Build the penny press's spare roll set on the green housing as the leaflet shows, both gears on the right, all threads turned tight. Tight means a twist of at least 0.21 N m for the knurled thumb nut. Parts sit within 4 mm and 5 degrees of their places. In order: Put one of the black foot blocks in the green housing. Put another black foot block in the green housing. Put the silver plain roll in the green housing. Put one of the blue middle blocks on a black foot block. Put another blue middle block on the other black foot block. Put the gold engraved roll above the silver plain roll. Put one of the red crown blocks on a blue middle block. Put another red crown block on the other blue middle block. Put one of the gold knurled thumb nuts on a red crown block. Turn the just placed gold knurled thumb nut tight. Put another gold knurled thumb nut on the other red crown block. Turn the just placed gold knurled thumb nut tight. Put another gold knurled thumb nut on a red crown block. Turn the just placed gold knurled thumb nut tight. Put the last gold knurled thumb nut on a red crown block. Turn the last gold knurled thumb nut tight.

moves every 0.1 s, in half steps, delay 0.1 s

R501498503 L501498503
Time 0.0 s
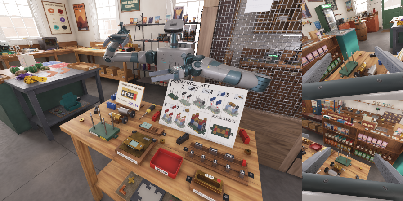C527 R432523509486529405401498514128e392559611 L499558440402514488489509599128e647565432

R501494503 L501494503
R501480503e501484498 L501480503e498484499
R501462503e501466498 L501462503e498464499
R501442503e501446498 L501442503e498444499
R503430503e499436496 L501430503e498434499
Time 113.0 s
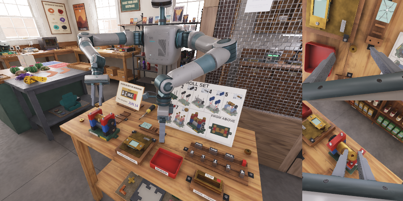C527 R424592416505577437400500491027e379515529 L514617386500600500511500599104e587521422

R497514520
R496514518e497504501
R497516514
R499516508
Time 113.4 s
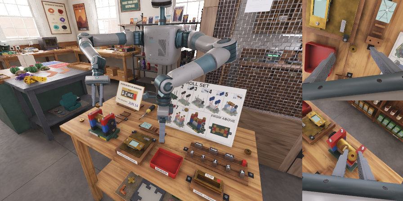C527 R424595418505578437400500491027e378515530 L514617386500600500511501599104e588522422

R500514506
R501510504500506500500
R499506502500516500500
R499502502500526500500
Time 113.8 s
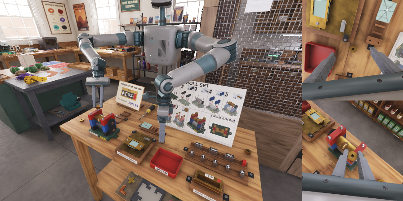C527 R423597419505578437400500493027e378517530 L514616386500600500511500599104e588522422

R499502502500536500500
R499500502500544500500
R499500504500548500500e527520463
R497500503500552500500
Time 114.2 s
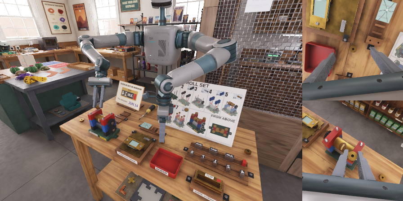C527 R423597419492578438401500512027e381520526 L514616386500600500511501599104e588522422

R497500503500552500500
R499500504500550500500e540516452
R499500504500546500500
R499500504500540500500
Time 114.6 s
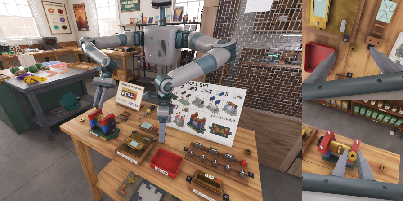C527 R422597419476578442408500539027e386522519 L514616386500600500511500599104e588521422

R499500504500532500500
R499500504500522500500
hold
R501500503
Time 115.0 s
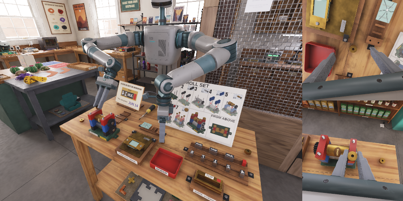C527 R422597419466578447416500554027e389523516 L514617386500600500511500599104e587521422

hold
hold
R501500503500500500513
hold
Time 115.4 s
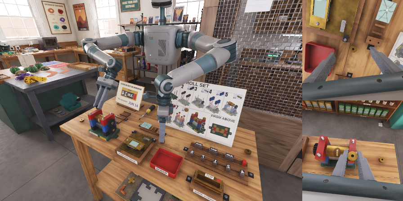C527 R422597419466578448416500555028e390523515 L514616386500600500511501599104e587521422

hold
hold
R499498504501500498500
R499500504511500491500e504486493
R499504504525500483500
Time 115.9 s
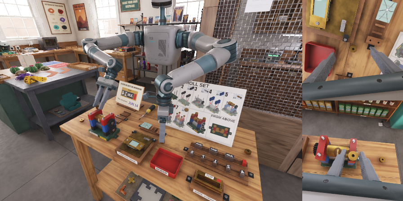C527 R422597419466578448416500555040e390524515 L514617386500600500511500599104e588521422

R501504504536500476500
R502504507541500474500
R504502508541500472500
R504502508541498472500
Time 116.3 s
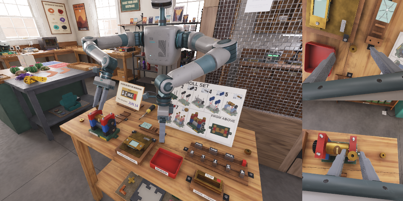C527 R422599419475590463416499555040e392520513 L514617386500600500511500599104e588522422

R504502508541498472500
R504500508541500472500
R506500508541500472500
R506498508539496473500
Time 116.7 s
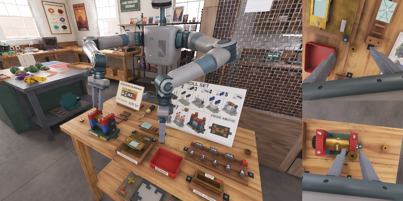C527 R422599420488598482416500554040e396520509 L514616386500600500511501599104e588522422

R506498506529476482500
R502496505516448491500
R501496504507410498500
R499496504500380500500
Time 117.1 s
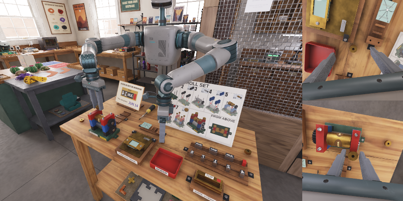C527 R423599420500600500409500541040e403522503 L514617386500600500511500599104e588522422

R499498504500360500500
R499498504500350500500
R499500504500346500500
R501498504500344500500
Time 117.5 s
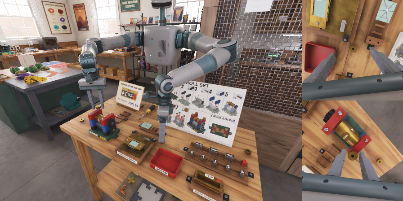C527 R423599420500600501405500469040e403522503 L514616386500600500511501599104e588522422

R501498504500344500500
R499498504500346500500
R499498504500346500500
R499498504500346500500
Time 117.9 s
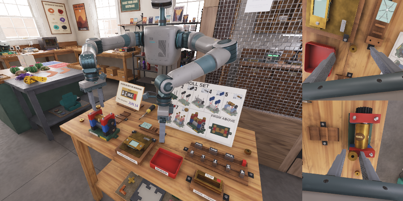C527 R423599420499600500459500409040e403522503 L514617386500600500511500599104e588522422

R499498504500346500500
R499498504500346500500
R499498504501346498500
R499498502501352498500
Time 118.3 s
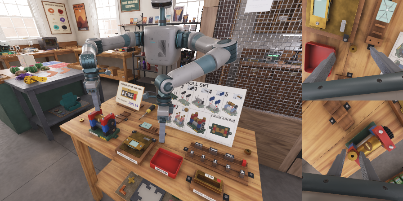C527 R423599420499600500540500408040e403522503 L514617386500600500511500599104e588522422

R499498502500392500500
R501498503500436500500
R501498504
hold
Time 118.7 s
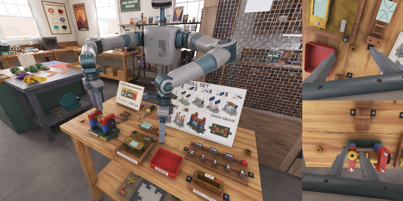C527 R423599420500600500583500444040e403522503 L514617386500600500511500599104e588522422

hold
hold
R499498504498510499461
R499498504498526499500
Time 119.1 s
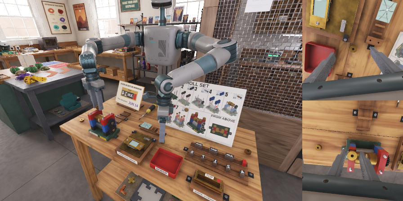C527 R423599420500600500584500446039e403522503 L514617386500600500511500599104e588522422

R501498503498564499500
R501498503500604500500
R501498503500634500500
R501498503500648500500e511498491
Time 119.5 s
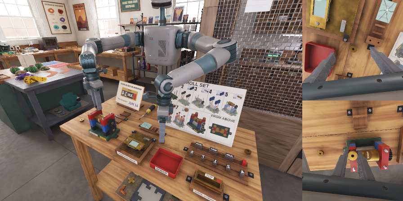C527 R423599420500600500560500420026e403522503 L514616386500600500511500599104e588522422

R501498503500652500500
R501498503500654500500
R501498503500654500500
R501498503500654500500
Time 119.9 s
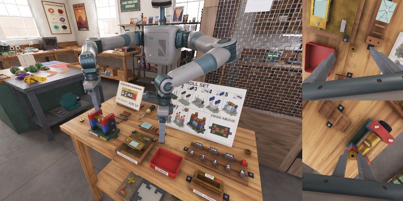C527 R423599421500600500482500402026e403521503 L514616386500600500511500599104e587521422

R501498503500654500500
R501498503500656500500
R501496503500656500500
R501496503500656500500
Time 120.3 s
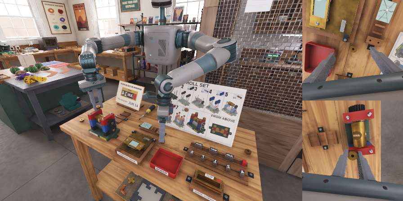C527 R423599421500600500415500447026e403522503 L514616386500600500511500599104e588521422

R501496503500654500500
R501496503500654500500
R501496503500654500500
R501496503500654500500
